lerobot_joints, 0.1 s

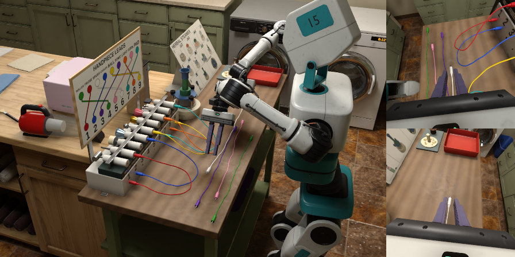R joints 126 52 -134 121 -93 99 -25, 373 -395 69, -5 -57 -82, -100 9 0, 21. L joints 118 -5 -121 86 -68 96 -18, 426 84 78, 6 57 -82, 100 -10 0, 21. Torso joints 358. Base. Camera 140 1474 1119, 21 -81 -55, -97 -25 0
{"right_j1.pos": 126.2, "right_j2.pos": 51.5, "right_j3.pos": -133.7, "right_j4.pos": 121.1, "right_j5.pos": -92.7, "right_j6.pos": 99.3, "right_j7.pos": -24.7, "right_grip.pos": 16, "left_j1.pos": 117.9, "left_j2.pos": -5.0, "left_j3.pos": -120.6, "left_j4.pos": 86.4, "left_j5.pos": -67.8, "left_j6.pos": 95.9, "left_j7.pos": -18.1, "left_grip.pos": 16, "t1.pos": 358.0, "forward.pos": 0.0, "left.pos": 0.0, "turn_left.pos": 0.0}

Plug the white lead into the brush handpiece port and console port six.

{"right_j1.pos": 125.7, "right_j2.pos": 51.8, "right_j3.pos": -134.0, "right_j4.pos": 121.0, "right_j5.pos": -93.4, "right_j6.pos": 98.9, "right_j7.pos": -24.7, "right_grip.pos": 16, "left_j1.pos": 117.6, "left_j2.pos": -4.5, "left_j3.pos": -121.0, "left_j4.pos": 87.1, "left_j5.pos": -68.4, "left_j6.pos": 95.3, "left_j7.pos": -18.1, "left_grip.pos": 16, "t1.pos": 357.8, "forward.pos": 0.2, "left.pos": 0.0, "turn_left.pos": 0.0}
